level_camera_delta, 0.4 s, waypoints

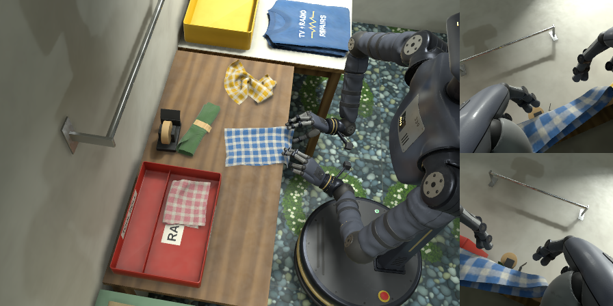R 274 1322 948, -91 35 -24, -37 -93 6, 78, tips 14 0 125, 24 93 126, 6 93 125, -10 41 66, -21 39 60. L 257 1336 844, -79 35 50, 38 92 -6, 77, tips 15 -1 124, 24 -93 125, 7 -93 125, -10 -40 66, -22 -39 60. Base. Camera 2099, 3 84 54, 100 -3 0

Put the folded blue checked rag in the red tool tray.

R478500503500500500499t500501500i500500500m500499500r500500500l499500499 L473499505500500500501t500500500i499500500m500500500r500499500l500500500
